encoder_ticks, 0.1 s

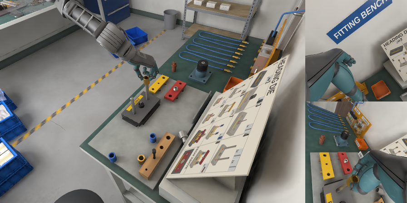R joints -52 15 27 128 -115 64 114, 211 -342 174, 0 1 -100, 71 70 1, 19, tips 16 30 124, 24 64 126, 7 65 125, -10 43 55. L joints 92 16 -85 112 57 -97 92, 456 -57 496, 0 0 -100, -100 0 0, 96, tips 15 12 123, 21 -106 124, 4 -106 125, -13 -107 122. Torso joints 628. Camera 571 -803 658, -39 55 -74, 83 56 -3
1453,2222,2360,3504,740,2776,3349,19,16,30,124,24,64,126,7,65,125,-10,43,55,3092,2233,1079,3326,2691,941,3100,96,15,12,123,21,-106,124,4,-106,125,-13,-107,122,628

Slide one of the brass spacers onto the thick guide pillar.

1454,2219,2355,3498,738,2771,3344,4,17,46,119,22,56,123,6,57,122,-10,42,56,3092,2232,1079,3326,2691,941,3100,96,15,12,123,21,-106,124,4,-106,125,-13,-107,122,628
